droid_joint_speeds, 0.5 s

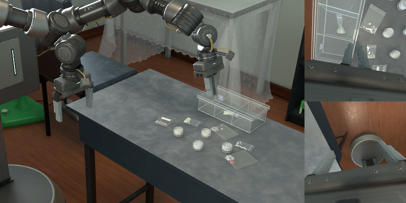R joints 139 -15 -122 90 -41 47 -157, 450 84 109, 0 0 -100, 0 -100 0, 110. L joints -53 146 25 60 -49 40 121, 673 518 97, 28 0 -96, 0 -100 0, 14. Torso joints 455. Camera 1464 -699 857, -58 66 -49, 74 67 3

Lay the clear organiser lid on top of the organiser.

[0.00, 0.00, 0.00, 0.00, 0.00, 0.00, 0.00, 0.00, 0.40, -0.10, 0.03, 0.45, -0.21, -0.11, 0.07, 0.44, 0.000]
